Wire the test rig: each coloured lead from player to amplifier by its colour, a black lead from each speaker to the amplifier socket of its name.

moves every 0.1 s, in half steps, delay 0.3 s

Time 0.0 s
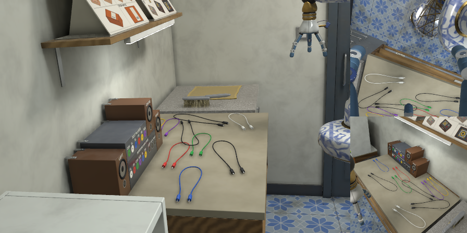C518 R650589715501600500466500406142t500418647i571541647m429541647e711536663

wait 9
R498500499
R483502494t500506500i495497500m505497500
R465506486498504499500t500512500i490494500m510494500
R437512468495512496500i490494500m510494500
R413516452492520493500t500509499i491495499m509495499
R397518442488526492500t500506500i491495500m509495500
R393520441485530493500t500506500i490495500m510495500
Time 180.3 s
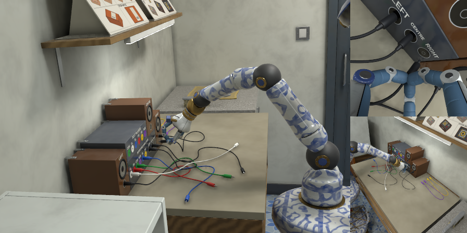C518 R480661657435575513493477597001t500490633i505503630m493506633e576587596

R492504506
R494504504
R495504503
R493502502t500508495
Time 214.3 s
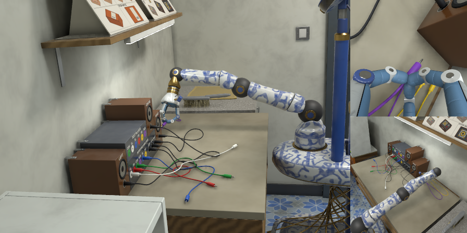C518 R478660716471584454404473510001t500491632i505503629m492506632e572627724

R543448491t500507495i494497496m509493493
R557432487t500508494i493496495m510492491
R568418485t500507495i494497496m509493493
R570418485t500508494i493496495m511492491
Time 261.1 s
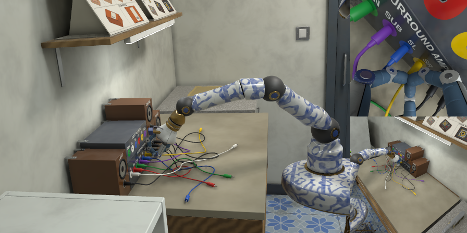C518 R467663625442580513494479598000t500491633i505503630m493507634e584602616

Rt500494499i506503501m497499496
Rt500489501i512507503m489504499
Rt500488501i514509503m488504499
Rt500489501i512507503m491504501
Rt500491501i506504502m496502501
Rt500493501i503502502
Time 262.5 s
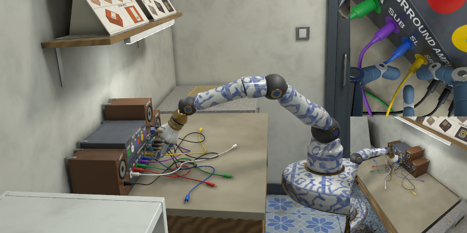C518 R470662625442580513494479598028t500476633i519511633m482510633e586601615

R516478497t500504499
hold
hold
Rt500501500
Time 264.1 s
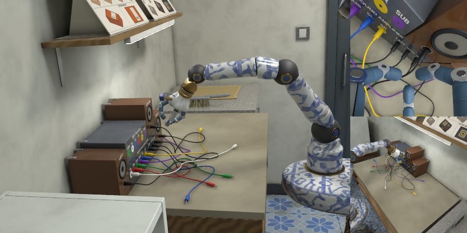C518 R484634645446581525511478597024t500480633i518510633m482510633e598589621

R542514613503530497500
R543512611501532496500
R541512611501532496500
R541514611501534496500
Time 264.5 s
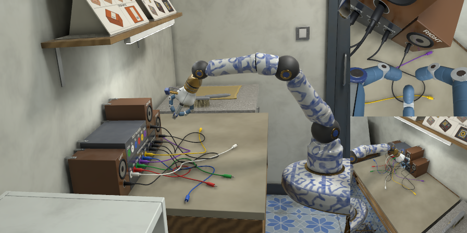C518 R493636670455582536532477592024t500480633i518510633m482510633e600586625

R542514609501532496500
R541512611501532496500
R542512613501532496500
R541514611501530498500
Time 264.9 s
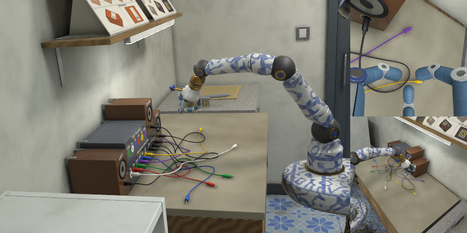C518 R503638694467582546552476582024t500480633i518510633m482510633e598587630

R543514611501530498500
R542512613499528497500
R540512613499526497500
R542514613501524498500
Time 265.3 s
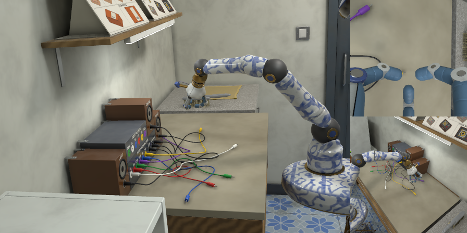C518 R512641718480583552569474568024t500480633i518510633m482510633e592590637

R542516609501524498500
R538520601501520498500
R531528584501514498500
R524528561500508500500
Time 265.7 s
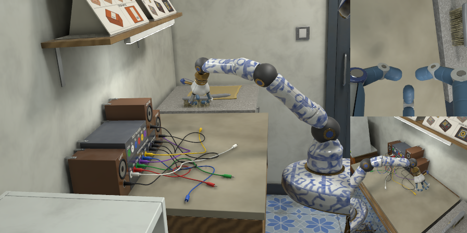C518 R522644742492584554580473554024t500480633i518510633m482510633e585597649

R515520539502504501500
R508510520
hold
hold
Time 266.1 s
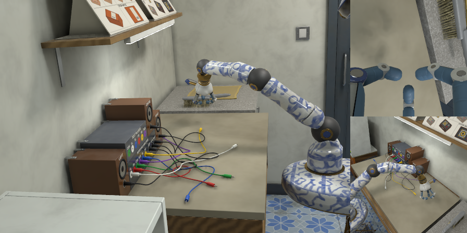C518 R528650758498584554585473546024t500480633i518510633m482510633e582604662

hold
hold
hold
B499505500
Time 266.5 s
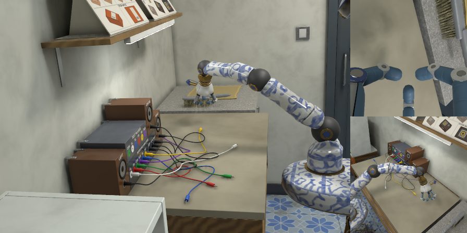C518 R529651760498584555585473545024t500480633i518510633m482510633e582604663

B498514500
B497525500
B496534500
B494541500
B494546500
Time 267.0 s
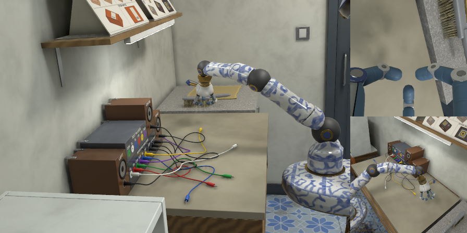C518 R528651756498584555585473546024t500480633i518510633m482510633e582604661

B493549500
B493549500
B494547500
B495543500
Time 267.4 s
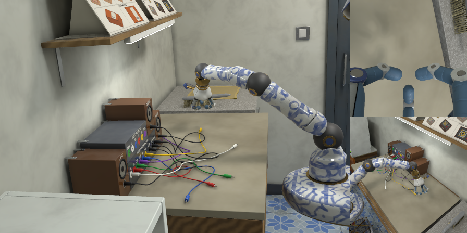C518 R524651738498584555585473545024t500480633i518510633m482510633e578604644

B495536500
B496527500
B497518500
B499509500
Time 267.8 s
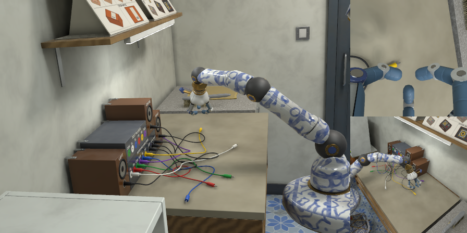C518 R519651719498584555585472545024t500480633i518510633m482510633e573604624

hold
hold
hold
hold
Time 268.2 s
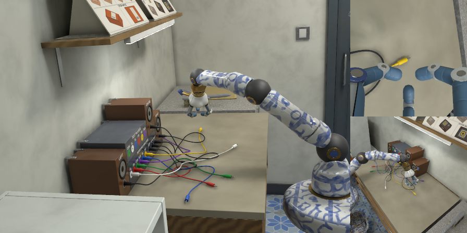C518 R518651712498584555585472545024t500480633i518510633m482510633e572604616

R500514500
R503532499
R503552499
R504560499
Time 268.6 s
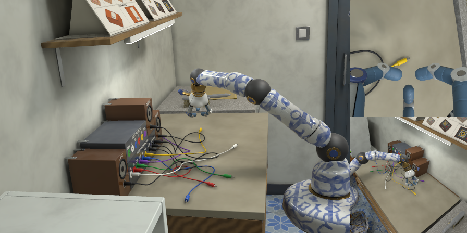C518 R518651713498584555585473545024t500480633i518510633m482510633e572604616

R503550499
R503530499
R501514498
R500504500
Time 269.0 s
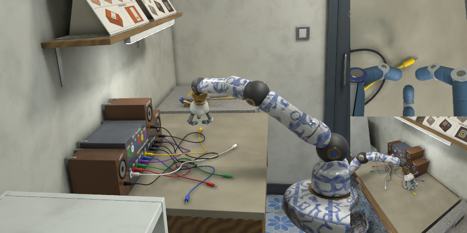C518 R519662713498584555585472546024t500480633i518510633m482510633e570605614

hold
hold
R501504509
R501512517
R501522523498500499500
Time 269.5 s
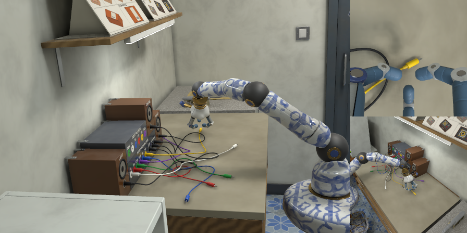C518 R519665712498584555585473546024t500480633i518510633m482510633e569606614

R501528523
R501528517
R501526509
R501520503
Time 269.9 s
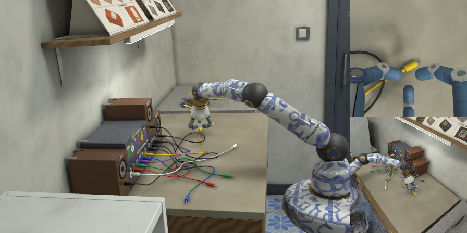C518 R519668715498584554585473546024t500480633i518510633m482510633e569608616

R500516500
R500508500
R500504500
hold
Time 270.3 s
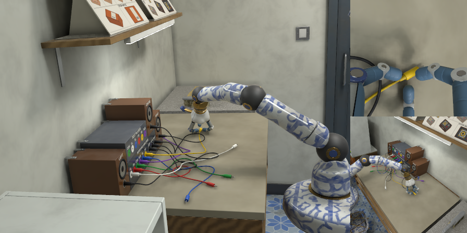C518 R519673718498584554585473546024t500480633i518510633m482510633e568611619

R500504500500500500500
Rt500502500i497499500m502499500
Rt500504500i495498500m504497500
Rt500504500i495498500
Rt500504500i495497500m504497500
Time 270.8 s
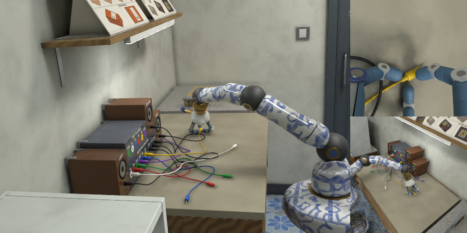C518 R519674718497584554585473546024t500481632i518510633m482510633e568611619

R501502503t500504500i495497500m505498500
Rt500504500i496497500m505498500
Rt500504500i500499500m505498500
Rt500504500m500500499
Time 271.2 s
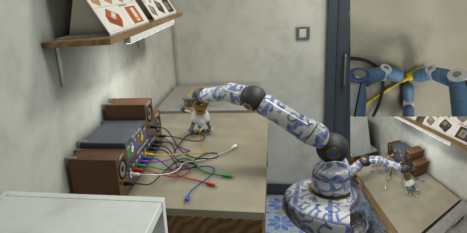C518 R519674718497584554585474546015t500484632i513508633m486508633e568611619

Rt500499500i499500499m501499499
Rt500502499i495498498m504497497
Rt500503498i493497497m506496497
Rt500503498
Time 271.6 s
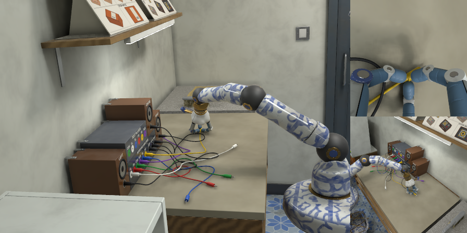C518 R519674718497584554585473546009t500488633i512506633m489507634e568611619

hold
Rt500503498i497498499m505497497
Rt500504497i497498499m506497496
Rt500505497m506496496
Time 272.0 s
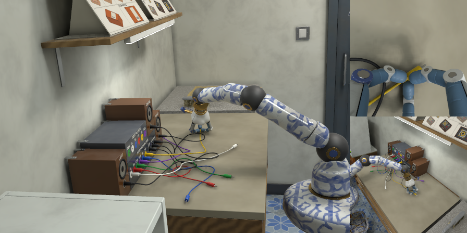C518 R519674718498584554585473546005t500488633i508505631m490506633e568611619

R500492500i497499499m507496495
R500482500t500505497i496498499m507495495
R500470500t500505497i495498498m508495494
R500466500t500506496i495497497m509494493
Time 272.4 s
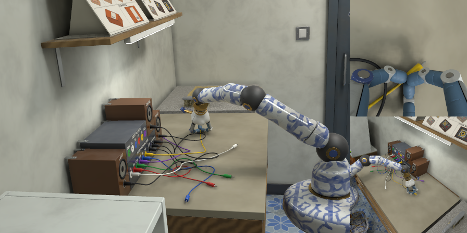C518 R519674718498584554585473546002t500489632i505503629m492505632e568611619

R500462500t500507496i494497496m510494493
R499460502t500508495i493497495m511493492
R501462503
R500466500t500509494i492495494m512492490
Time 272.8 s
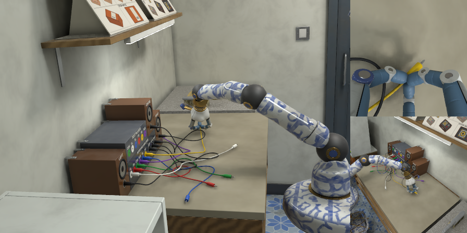C518 R519669718498584554585473546001t500490632i505502630m492505633e569610619

R500476500i491495493m513492489
hold
hold
hold
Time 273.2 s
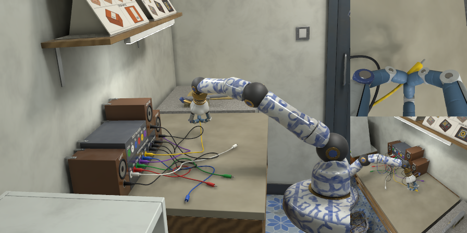C518 R519661718498584554585473546001t500490633i505503630m492505633e570608620

R506484494500498500500
R515464486500496500500
R527436475502490501500
R535414465501484503500
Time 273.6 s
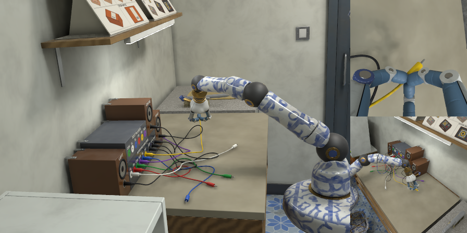C518 R519660718498584554585473546001t500490633i505502630m492506633e570608620

R541406448501478503500
R536414430502474501500
R525444405502472501500
R512476388499472502500
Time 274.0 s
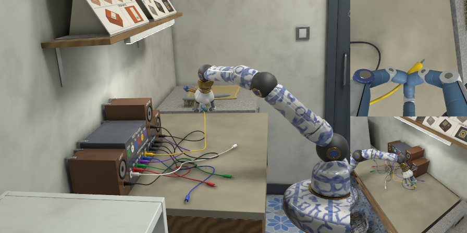C518 R525645712491583554580474553001t500490633i505502630m492506633e577598614

R490496379499470502500t500510493m513491489
R473500379500470500500
R460500379499472502500i490495493
R455500382499472502500
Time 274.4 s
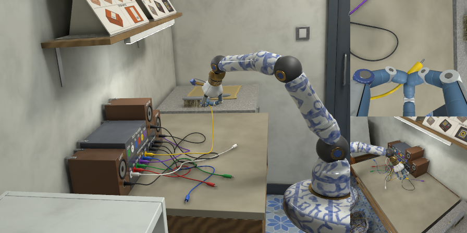C518 R529635691478582552568474568001t500490633i505502630m492506633e595582600

R455500382499470502500
R459500383499470502500
R463500382499470504500
R463500384499470504500
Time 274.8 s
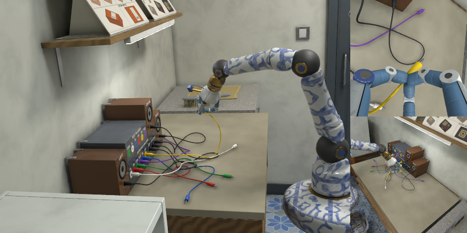C518 R520635666466581547552474581001t500490633i505503630m492506633e608576593

R456500386499470504500
R449500392499472502500
R433500404499470502500
R417500420499468504500
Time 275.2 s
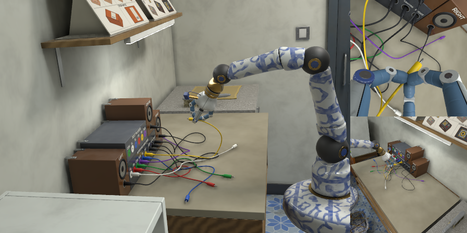C518 R511635640455580539533475591001t500490633i505503630m492506633e616574591

R400502446496466505500
R390502470496466505500
R399512492499470504500
R421522503499476504500
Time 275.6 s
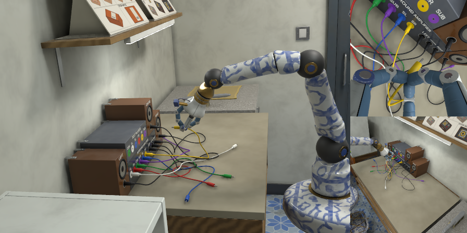C518 R495635620446580527512476596001t500490633i505502630m492506633e610576587

R451524507499484504500
R474522508
R490512505
hold
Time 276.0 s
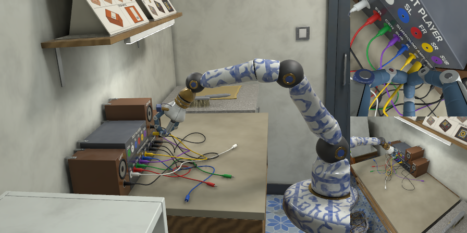C518 R476638617441579515493477597001t500490633i505503630m492506633e593583587

hold
hold
hold
R493500502501500504500
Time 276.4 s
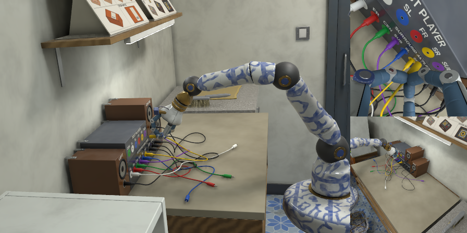C518 R474641618440579514492477597001t500490633i505503630m492506633e590585589

R486500504502498507500
R486502504
R488502504501500504500
R490504505
R492504506
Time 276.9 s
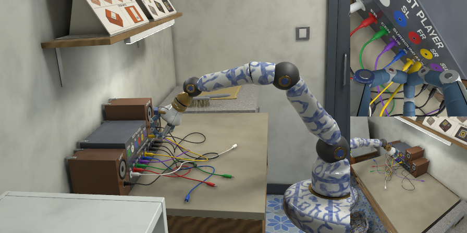C518 R472641619438577514492476597001t500490633i505503630m492506633e590585589

R494504504
R494504504
R494504504
R495502503
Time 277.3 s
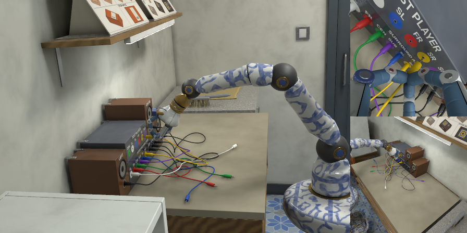C518 R470641619436576514492476597001t500490633i505503630m492506633e588586589

R493498502
R491498501
hold
hold
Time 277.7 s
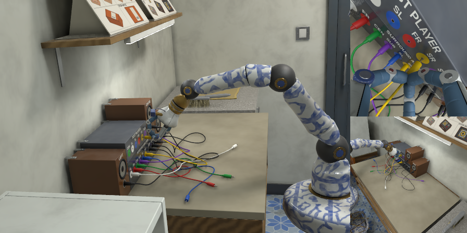C518 R469642620436576514492476597000t500490633i505502630m492506633e587587590

hold
hold
hold
R498500499t500515489i485491486m519488482
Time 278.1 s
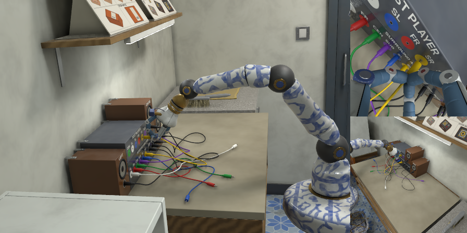C518 R468642620436576514492476597000t500490633i505502630m492506633e586587590

R496500501t500517486i482490482m522486477
R491500501t500519484i480489479m524485474
R486502504t500521482i478487475m526484470
R484504505t500523479i476486472m528483466
R481504506t500524478i475486470m529482464
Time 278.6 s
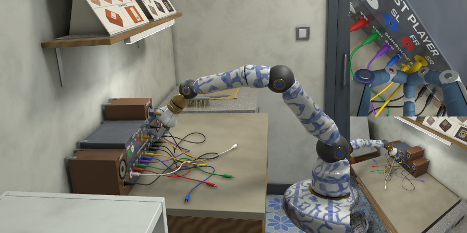C518 R468642620436576514492476597000t500490633i505502630m492506633e586587590

R479504506500500500500
R479506506i476486471
R482506504
R484506503
